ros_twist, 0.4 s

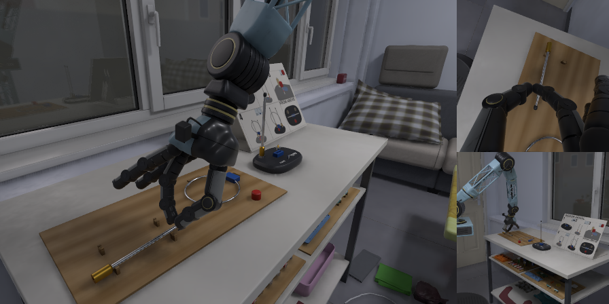R 528 319 74, -8 50 -86, 87 46 18, 0, tips 0 -12 176, 30 119 162, 0 8 178, -30 119 162. Camera 152 457 352, 78 -50 -38, -54 -84 0

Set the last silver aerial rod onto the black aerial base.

twist: {linear: {x: 0.020, y: 0.114, z: 0.026}, angular: {x: -0.08, y: 0.30, z: -0.37}}
gripper: {position: 0.029}
thumb: {thumb_x: 0.000, thumb_y: -0.047, thumb_z: 0.004}
index: {index_x: 0.000, index_y: 0.018, index_z: -0.015}
middle: {middle_x: 0.000, middle_y: 0.057, middle_z: 0.005}
ring: {ring_x: 0.000, ring_y: 0.017, ring_z: -0.014}
